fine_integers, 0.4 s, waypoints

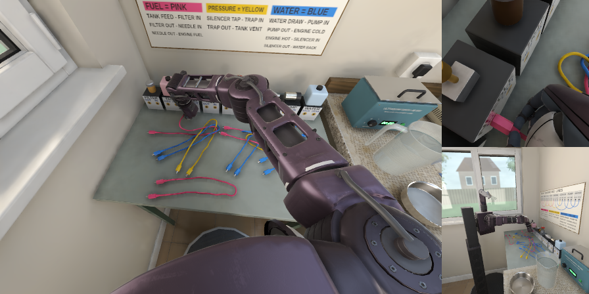R 668 -31 32, 59 42 -69, -27 -70 -66, 0, tips 14 33 89, 15 48 91, 5 38 53, -9 36 47, -18 35 43. Base. Head -18 56. Camera 115 -22 529, 53 -17 -83, -31 -95 0
66811,-3073,3207,-23515,6260,-6695,0,1434,3296,8924,1546,4756,9084,538,3766,5315,-885,3611,4696,-1832,3500,4295,0,0,0,-3115,9811

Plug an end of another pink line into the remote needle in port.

66479,-3165,3626,-23515,6206,-6715,531,1454,2611,9039,1450,5289,9149,539,3623,6209,-828,3375,5208,-1771,3332,4836,48,-15,-6,-3113,9808
